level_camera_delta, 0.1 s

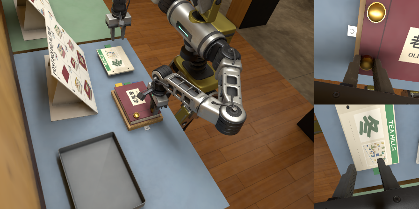R -72 765 1047, 0 100 0, -90 0 -44, 40. L 123 836 670, 0 100 0, -38 0 93, 23. Base. Camera 906, 12 76 64, 99 -16 0

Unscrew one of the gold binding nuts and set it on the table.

R500500500 L500500500500445500492
